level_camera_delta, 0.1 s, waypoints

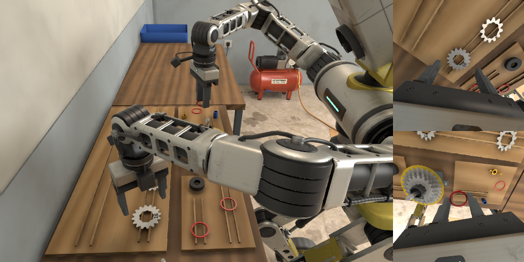R 26 401 759, 0 100 0, -38 0 92, 41. L -114 476 409, 0 100 0, 85 0 53, 81. Base. Camera 554, 1 57 82, 100 -1 0

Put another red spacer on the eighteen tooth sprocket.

R509476417500499499491 L500500500 B500500500
